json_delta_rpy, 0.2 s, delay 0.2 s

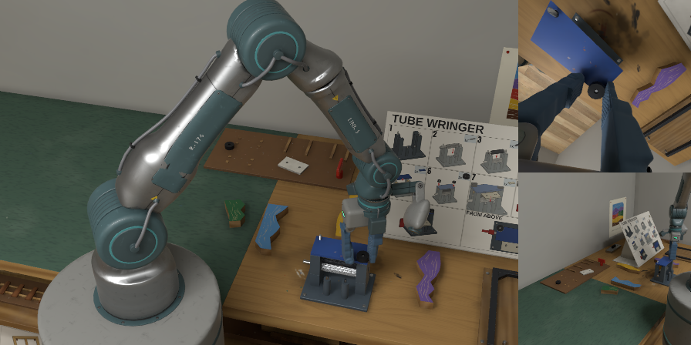R 409 -309 121, 0 1 -100, 65 -76 0, 34. Base. Camera -662 -732 1238, 66 43 -62, 52 -85 -3

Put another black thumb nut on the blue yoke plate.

{"arm": {"position": {"x": 0.6, "y": -0.5, "z": 13.0}}}
